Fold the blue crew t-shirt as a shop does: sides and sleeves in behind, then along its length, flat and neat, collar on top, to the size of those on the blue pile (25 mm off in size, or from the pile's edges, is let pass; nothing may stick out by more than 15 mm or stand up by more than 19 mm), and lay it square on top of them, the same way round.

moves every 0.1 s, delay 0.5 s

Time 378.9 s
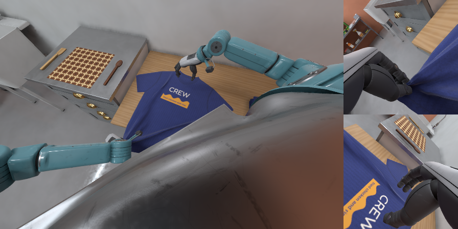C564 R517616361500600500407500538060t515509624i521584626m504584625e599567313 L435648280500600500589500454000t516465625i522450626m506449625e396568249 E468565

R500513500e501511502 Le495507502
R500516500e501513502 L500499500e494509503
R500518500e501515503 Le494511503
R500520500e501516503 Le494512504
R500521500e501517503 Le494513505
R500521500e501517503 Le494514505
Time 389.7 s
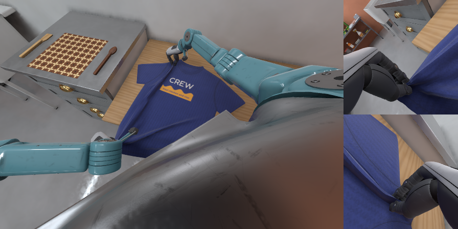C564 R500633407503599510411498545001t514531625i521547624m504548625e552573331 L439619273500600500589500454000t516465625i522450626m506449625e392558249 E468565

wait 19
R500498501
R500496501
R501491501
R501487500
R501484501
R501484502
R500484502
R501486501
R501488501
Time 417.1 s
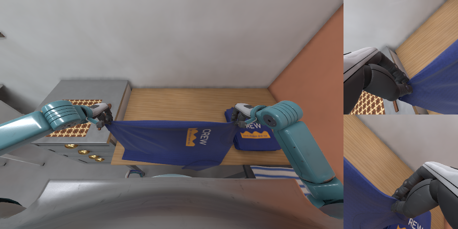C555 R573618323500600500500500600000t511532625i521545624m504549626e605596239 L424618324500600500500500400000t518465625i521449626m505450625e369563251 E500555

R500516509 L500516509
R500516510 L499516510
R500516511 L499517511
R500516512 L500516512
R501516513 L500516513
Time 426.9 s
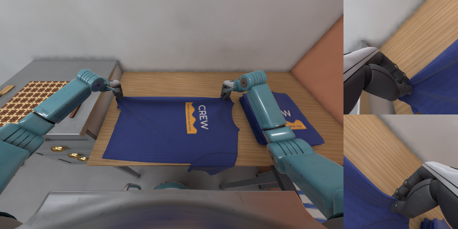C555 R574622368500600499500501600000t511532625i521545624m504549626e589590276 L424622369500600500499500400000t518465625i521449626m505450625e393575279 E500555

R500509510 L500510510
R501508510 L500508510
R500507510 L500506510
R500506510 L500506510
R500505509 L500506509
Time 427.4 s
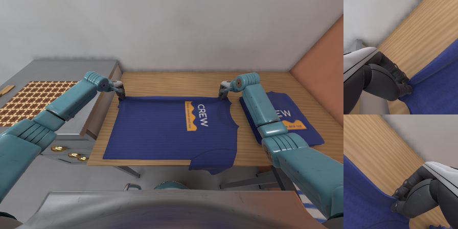C555 R573629374500600499500501600000t511532625i521545624m504549626e585588280 L424628375500600500500500400000t518465625i521449626m505450625e399576283 E500555

R500504509 L500504509
R500504508 L500503508
hold
hold
R500500500 L500500500
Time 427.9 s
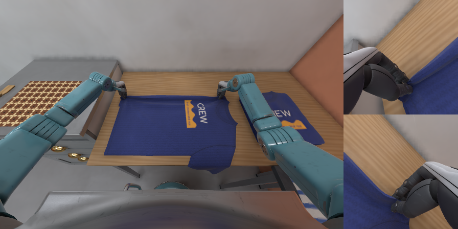C555 R574632379500600499500501600000t511532625i521545624m504549626e582585284 L424632380500600500499500400000t518465625i521449626m505450625e405576287 E500555

hold
hold
hold
hold
R501500501t508540481 L499500501
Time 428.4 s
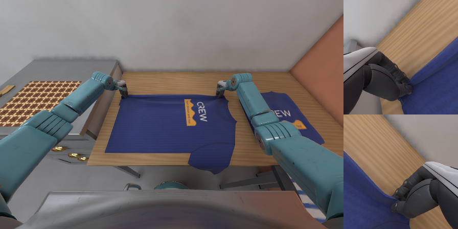C555 R574634382500600500500500600000t511532625i521545624m504549626e580584286 L424633383500600500500500400000t518465625i521449626m505450625e407575289 E500555

R501500502t507532487i498487492m501492494 L499501502t501470486i498517491m499505496
R500500502t505509497i500509501m500510499 L500500502t499493496i500493500m499489500
R500500502t504488500i500525502m500523500 L500500502t497514499i500479500m499477501
R500500502t503481501i500528501m499527501 L500500502t498521500i500476499m500481500
R500500502t502480500i500524499m500519499 L500500502t498523501i500479499m500483500
Rt500491500i500511499m500508499 L500500502t499511500i500491499
R500499502t500498500i500503500m500501499 Lt500502500i500498500m500496500
Rt500501500 L500500501
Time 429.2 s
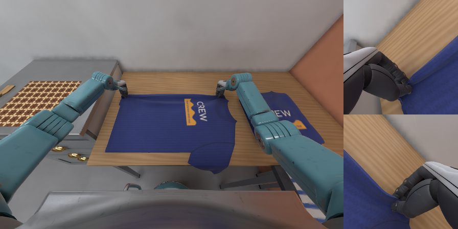C555 R574634382500600500500500600004t513535624i521552625m505555625e580583287 L424634384500600500499500400003t517462623i521444626m504444624e408575290 E500555

R499500502i500499500 L501500502
Rt500501500i500499500 L501500502
R500500502 L500500502
hold
R500499502 L500500502
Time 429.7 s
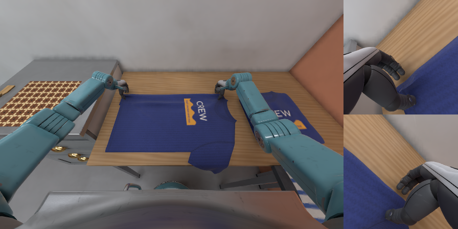C555 R574633384500600500500500600047t515516624i521578625m504577625e579582288 L424634385500600500499500400046t515484624i521422625m504423625e409574290 E500555

R500500502
R501500502 L500500502
hold
hold
R500500500
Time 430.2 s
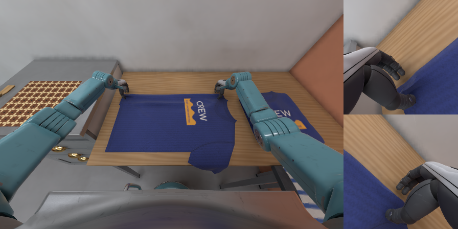C555 R574634384500600500500500600045t515517624i521577625m504577625e579581289 L424634385500600500499500400045t515483624i521423625m504423625e410574291 E500555

hold
R500499500t500497500i500503500m500503500 L500499500t500503500i500498500m500497500
R500494500t500492500i500507500m500507500 L500494500t500508500i500493500m500492500
R500488501 L500488501t500507500
R500484500 L500484500
R500483499 L500482499
R500482495i500501500 L500481496
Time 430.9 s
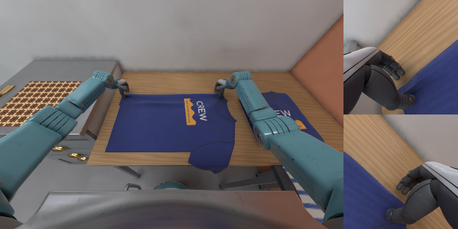C555 R574633385500600500500500600046t515516624i521578625m504578625e578581289 L424634386500600500499500400046t515484624i521422625m504423625e410573292 E500555

R500480492 L500480492
R500481489 L500481488
R499482486 L500483485
R499486481 L500486482e480498488
R500489479 L500489479
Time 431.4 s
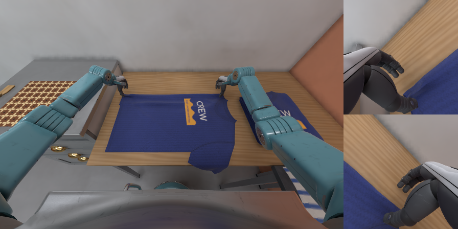C555 R574625384500600500500500600060t515509624i521584625m504584625e581581288 L424625386500600500499500400060t515490624i521416625m504415625e407572291 E500555

R500493477 L500493476
R500496476 L500496476
R500498476 L500497476
R500498477 L500497477
R499498479 L500498479
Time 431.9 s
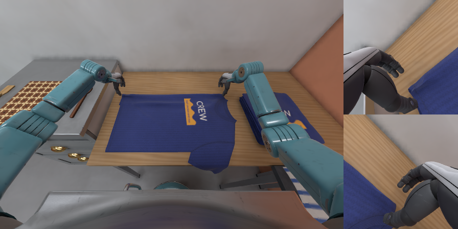C555 R574617376500600500500500600060t515509624i521584625m504584625e586585282 L424617377500600500500500400060t515490624i521416625m504415625e397571285 E500555

R500498481 L500499481
R500498483 L500498483
R500499485 L500498486
R500499491 L501499492
L500500497
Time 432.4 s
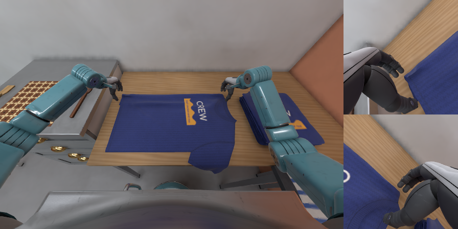C555 R574615364500600500500500600060t515509624i521584625m504584625e591590273 L424615365500600500500500400060t515490624i521416625m504415625e389572276 E500555

hold
hold
R500502492 L500501492
R500504483 L501503484
R501505477 L501505477
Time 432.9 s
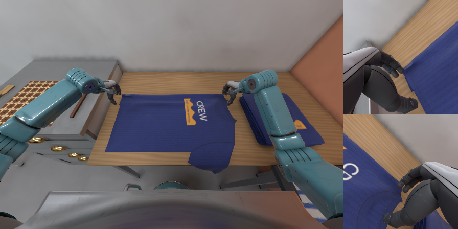C555 R574614358500600500500500600060t515509624i521584625m504584625e594592269 L424614359500600500499500400060t515490624i521416625m504415625e385572272 E500555

R502505475 L501505475
R502507473 L500506473
R502507470 L500507470
R502507468 L501508467
R501508466 L501507467e485490479
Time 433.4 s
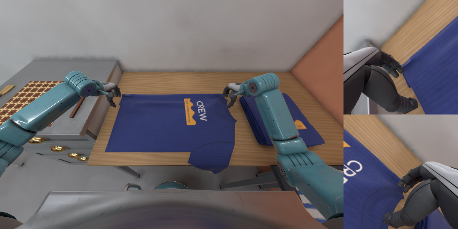C555 R574616352500600500500500600060t515509624i521584625m504584625e596594264 L424615353500600500499500400060t515490624i521416625m504415625e382572268 E500555

R501508467500501500500 L501508467
R502510469 L500510469
R502513472 L500513472
R501516477 L501516477
R500519483 L501519483
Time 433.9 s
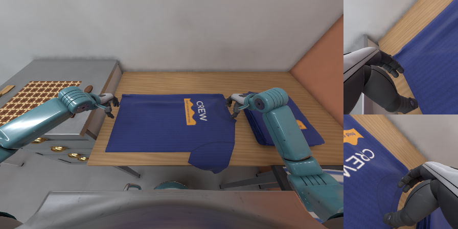C555 R575619336500600500500500600060t515509624i521584625m504584625e600597249 L424619337500600500500500400060t515490624i521416625m504415625e375570257 E500555

R500521488 L500521488500501500500
R500521492 L500521491
R500519494 L500519494
R500511497 L500512497
R500504499
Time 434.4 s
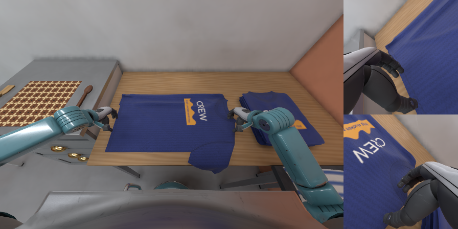C555 R575626322500600500501500600060t515509624i521584625m504584625e602598233 L425626323500600500500500400060t515490624i521416625m504415625e371567249 E500555

hold
hold
R500501500 L500500500
R500502500 L500501500
R500503500 L500503500
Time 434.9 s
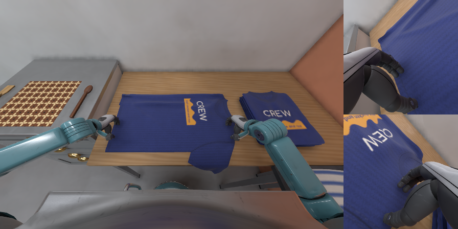C555 R575634319500600500501500600060t515509624i521584625m504584625e601599228 L425634320500600500499500400060t515490624i521416625m504415625e372569246 E500555

R500503500 L500503500
R500503500 L500503500
R500503500 L500503500
R500503500 L500503500
R500503500 L500503500
R500503500 L500503500
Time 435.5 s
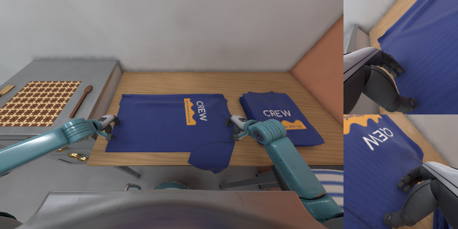C555 R575635319500600500501500600060t515509624i521584625m504584625e601599228 L425635321500600500499500400060t515490624i521416625m504415625e372570246 E500555

R500503500 L500503500
R500500500 L500500500m500500501
Rt500501500m500501501
hold
Rt499501500
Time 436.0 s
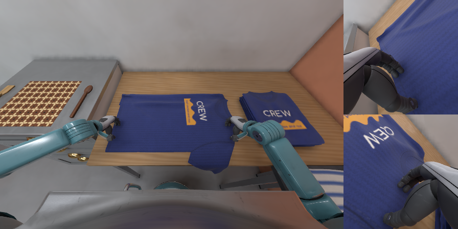C555 R575636319500600500501500600060t515509624i521584625m504584625e601599228 L425636321500600500499500400060t515491624i521416625m504416625e372571246 E500555

hold
R500501500
hold
Rm500501500 L500502499
R500503500
L500503500
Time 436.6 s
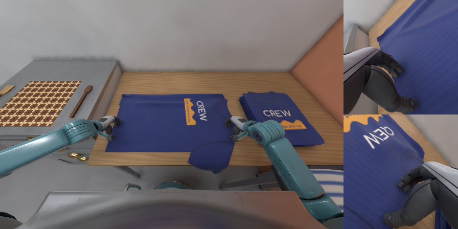C555 R575636319500600500501500600060t515509624i521584625m504584626e601599228 L425636321500600500499500400060t515491624i521416625m504416625e372570246 E500555

R500503499
L500504500
R500504500m501501500
Rt501500500 Lt500500501
Li500500501
hold
L500504499
hold
Rm500501500 Lm500501500
Rt500500501m499501501 Lt501496500i500502500m500502500
Lt501492499i500505499m500503499
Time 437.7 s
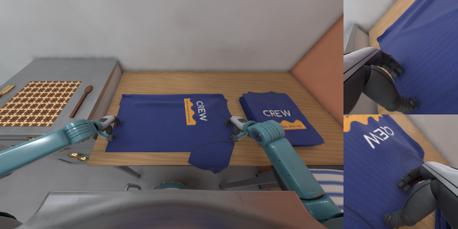C555 R575636320500600500501500600060t515509624i521584625m505584625e601599228 L425636321500600501499501400060t515491625i521416626m504416625e372571246 E500555

Rt500501500i500499500 Lt501491499m500503499
R500504500t500503500i500495500m500495500 L500504500t501480497i500513498m500508499
R500504502 L500503502t502468492i499521496m500513498
R500503503t500504500i500495500m500495500 L500503503t503466490i499524495m500515498
R500503503i500495500m500495500 L500503504t502474491i500520495m500514498
R500504503i500495500m500495500 L500502503i500514496m500512498
R500504503t500504500i500495500m500495500 L500502503t501487495i500513496m500511498
R500504503t500505500i500495500m500495500 L500503504t501486494i499515495m500508499
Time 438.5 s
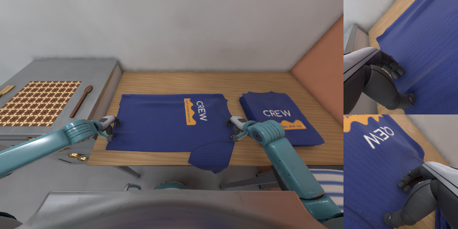C555 R575636320500600500501500600057t515509625i521581625m504581625e601599228 L425636321500600500499500400028t516470622i521429624m504425624e373571247 E500555

R500504503i500495500m500495500 L500503504t501484493i499516494m500507499
R500504503t500505500i500495500m500495500 L499503504t501482492i499518494m501507499
R500504503t500505500i500495500m500495500 L499504504i500519493m501507498
R500504503t500506500i500495500m500495500 L499504504t502480490i500520492m501508497
R500504504t500506500i500495500m500495500 L499504504i499520491m500508497
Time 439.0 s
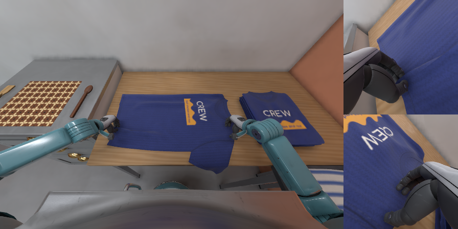C555 R575636322500600500501500600048t515511625i521574625m504574625e600600230 L425637323501600501499501400000t518454618i521441623m504442622e373572247 E500555

R500504504t500507500i500495500m500495500 L500504504t502478489i499520491
R500504503i500495500m500495500 L499504504i501521491
R500504503t501507500i500495500m500495500 L499503503
R500504504t501508500i500495500m500495500 L499504504m501507497
R500503504t500508499i500495500m500495500 L499504504t503477488i503522491
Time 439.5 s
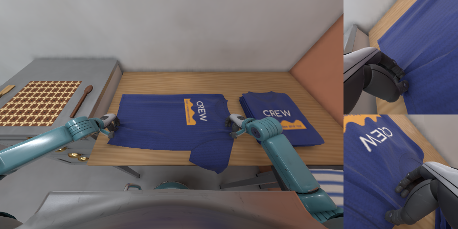C555 R575636323500600500501500600037t515515625i521567625m504567625e600600232 L425636324501600501499501400000t517455619i519442624m505446622e374572248 E500555

R500504503t500508499i500495500m500495500 L499504504
R500504503t500508500i500494500m500495500 L499504503t503476488m500507497
R500504503t500506500i500494500m500495500 L500504503i498522490m500507497
R500504504t500506500i500494500m500495500 L501503503t502476488
R500504504t500507500i500494500m500495500 L500504504t502475487i497522489m501507497
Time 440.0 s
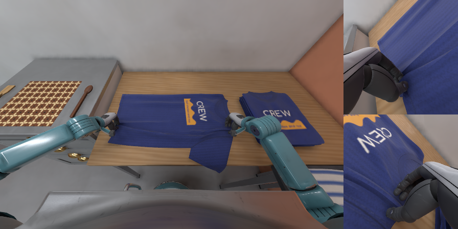C555 R575636325500600500501500600023t515522625i521560626m504559625e600600233 L425636326500600501499501400000t517455620i518442624m504447623e374573249 E500555

Rt500507500i500494499m500495500 L499504503i499523489
Rt500503500m500495500
Rt501513496i499492497m500496498 Li497524489m500508496
Rt503528490i498484492m501492495 Lt502475486
Rt505539482i497476487m501489493
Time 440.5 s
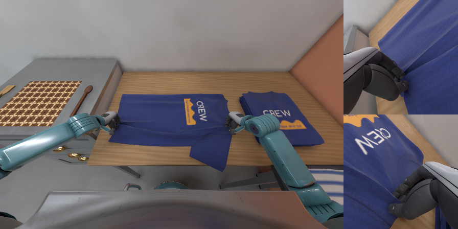C555 R575636327500600500501500600008t515529625i521551626m504552626e599600235 L425636328501600501499501400000t517455621i521443625m504449623e375573250 E500555

Rt505540481i497475486m501488493 Lt502474486m501508496
hold
Li497524488
Lt502473486
Rt505540481m501487493
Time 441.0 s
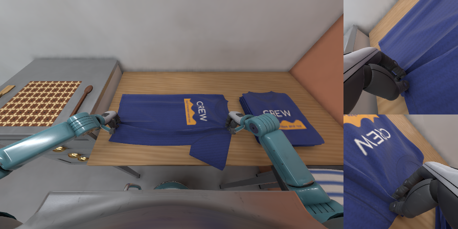C555 R575636327500600500501500600002t515531625i520548625m505548625e599600235 L424636328500600501499501400000t518455621i522443625m504450623e375573250 E500555

L500504501
R500501501 L500501501
R500496502 L500496502i498525488
R501491504 L500492504t502473485
R501488505 L500488506
R500487507 L500486507m501509496
R500487510 L500486510499500500500
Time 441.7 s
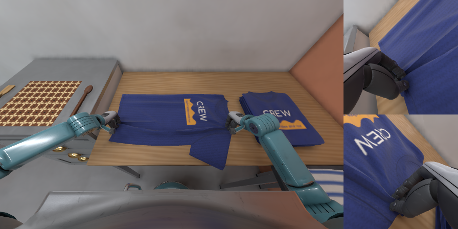C555 R575636327500600500501500600001t515532625i521548625m503548625e599600235 L425636328501600501499501400000t518454621i522443626m504449623e375573250 E500555

R500486513 L500487513i499526487m500509495
R500487514 L500487514
R500487515 L500487515
R500486516 L500486516i499527487
R500486516 L500486516
